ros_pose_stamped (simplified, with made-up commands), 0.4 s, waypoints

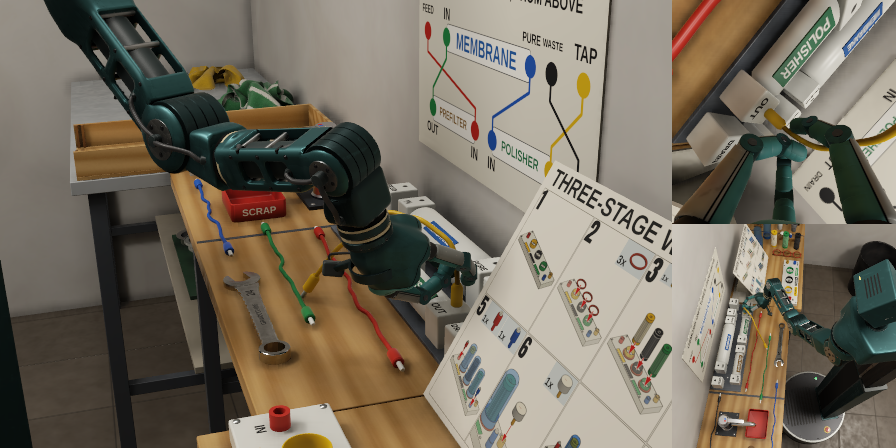R 410 -477 91, 84 9 -53, 52 9 85, 18, tips 0 18 128, 15 8 152, -15 8 153. Base. Camera -184 -1300 538, 44 83 -34, 88 -48 -3
pose: {position: {x: 0.4098, y: -0.4773, z: 0.0906}, orientation: {x: 0.575, y: 0.659, z: 0.354, w: 0.330}}
gripper: {position: 0.0181}
thumb: {thumb_x: 0.0000, thumb_y: 0.0182, thumb_z: 0.1276}
index: {index_x: 0.0147, index_y: 0.0085, index_z: 0.1522}
middle: {middle_x: -0.0146, middle_y: 0.0085, middle_z: 0.1528}
base: {forward: 0.0000, left: 0.0000, turn_left: 0.000}

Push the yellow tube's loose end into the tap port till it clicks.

pose: {position: {x: 0.3884, y: -0.4790, z: 0.1063}, orientation: {x: 0.576, y: 0.659, z: 0.354, w: 0.330}}
gripper: {position: 0.0091}
thumb: {thumb_x: 0.0000, thumb_y: -0.0137, thumb_z: 0.1511}
index: {index_x: 0.0149, index_y: 0.0090, index_z: 0.1522}
middle: {middle_x: -0.0153, middle_y: 0.0092, middle_z: 0.1518}
base: {forward: -0.0001, left: 0.0000, turn_left: 0.000}
